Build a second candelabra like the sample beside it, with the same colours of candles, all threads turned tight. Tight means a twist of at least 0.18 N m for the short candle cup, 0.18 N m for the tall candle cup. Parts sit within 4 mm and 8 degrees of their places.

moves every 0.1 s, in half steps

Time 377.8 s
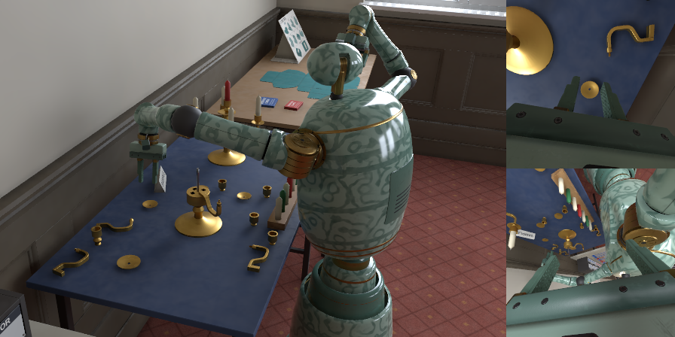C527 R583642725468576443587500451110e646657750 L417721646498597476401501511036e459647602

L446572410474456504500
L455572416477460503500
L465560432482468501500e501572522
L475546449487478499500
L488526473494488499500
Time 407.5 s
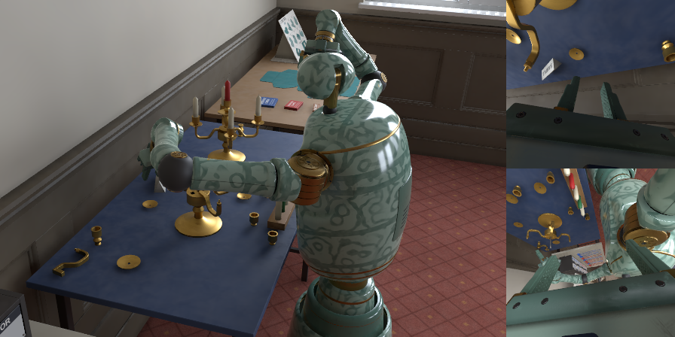C527 R557642696480576438595500469110e614656733 L425704630467585542421500438036e459653537

hold
hold
hold
hold
hold
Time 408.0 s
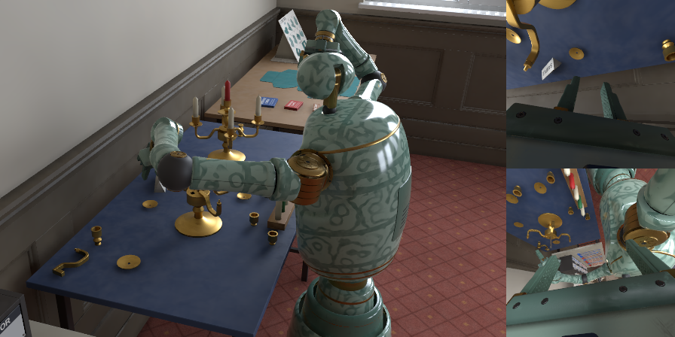C527 R557642696480576438595500469110e614656733 L425704630467585542421500438036e459653537

hold
L478512475497492497500
L455526449493484492500
L433544426489478491500
L423554417488476488500
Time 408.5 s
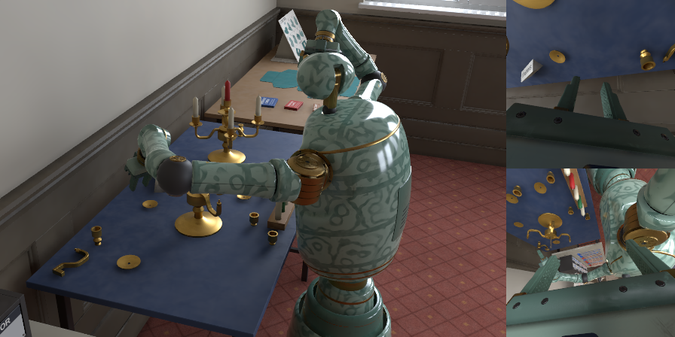C527 R557642696480576438595500469110e614656733 L414710619467589533429500429036e459655535

L420560414488476488500
L420562416490478489500
L419566417491480491500
L418566419491480491500
L419564422493482492500
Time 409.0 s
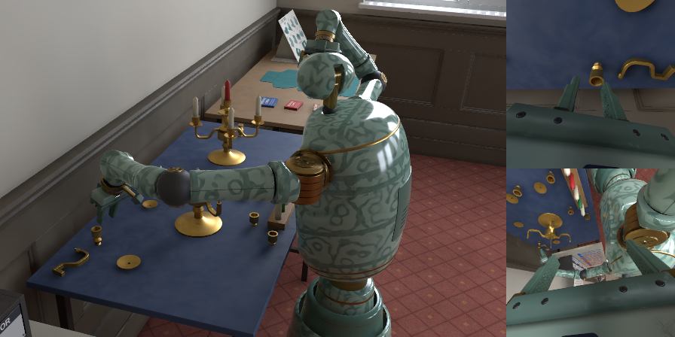C527 R557642696480576438595500469110e614656733 L393727597472594519444501417036e459663535

L422562425494484493500
L436550438495488496500
L452538456495490496500
L473518477
hold
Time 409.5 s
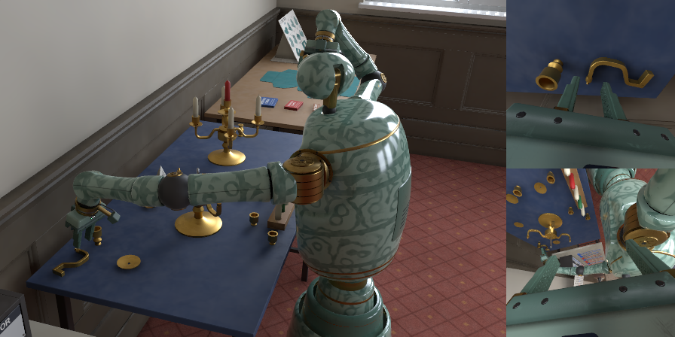C527 R557643696480576438595500469110e614656733 L380737585475596514451500413036e458671546

L497498501
hold
hold
hold
L503498499
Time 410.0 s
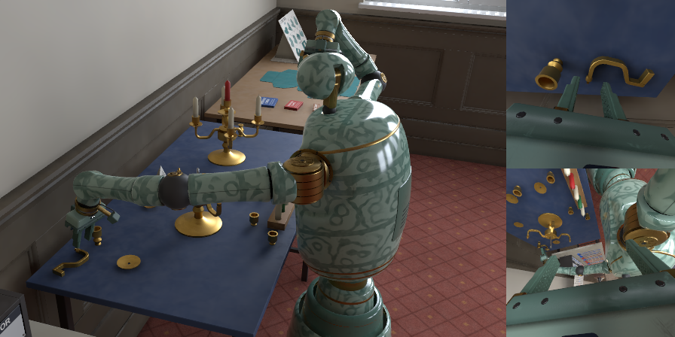C527 R557642696480576438595500469110e614656733 L380737586475596514451500413036e458671547

L502508501
L501526503500498500500
L500540504
L501540503
L502534501
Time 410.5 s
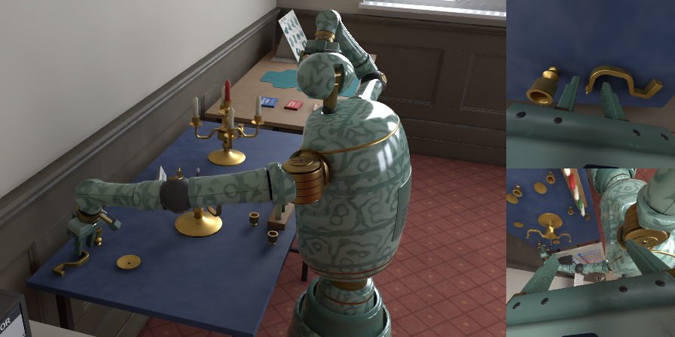C527 R557643696480576438595500469110e614656733 L380745586475596514452500412036e458675550

L501524498
L500514500
hold
hold
hold
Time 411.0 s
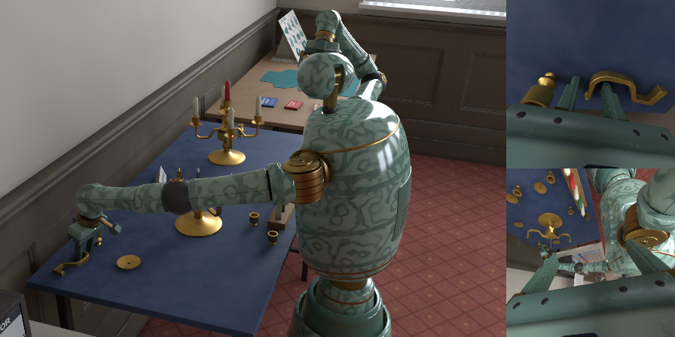C527 R557642696480576438595500469110e614656733 L380748586475596514452500412036e458678551

L501498498500500500464
hold
hold
hold
hold
hold
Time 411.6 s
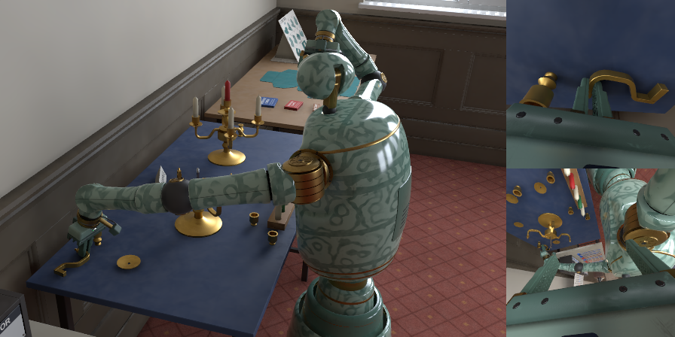C527 R557642696480576438595500469110e614656733 L380748586475596514452500412008e458678551

L500474500
L500448500499498502500
L503432503499488502500
L510432511498472499500
L518442519498454495500
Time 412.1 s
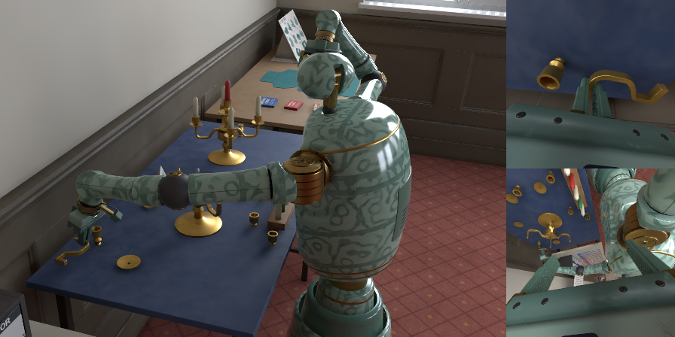C527 R557642696480576438595500469110e614656733 L381736587474596511461500408008e457670547

L522452523498440495500
L530464527498432495500
L536470527497430497500
L540478527499430497500
L544486529501430498500
